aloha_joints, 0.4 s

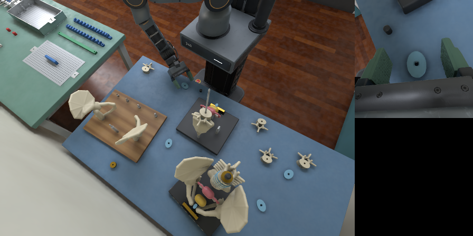R joints 46 77 123 72 52 -22, 267 -11 40, 24 84 -49, 96 -27 1, 79. Torso joints 582. Base. Camera 696 382 868, -26 -31 -91, -65 76 -7
[0.804, 1.345, 2.141, 1.260, 0.913, -0.389, 0.84, 0.582, 0.000, 0.000, 0.000]

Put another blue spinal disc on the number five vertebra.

[0.805, 1.394, 2.096, 1.266, 0.909, -0.396, 0.54, 0.582, 0.000, 0.000, 0.000]
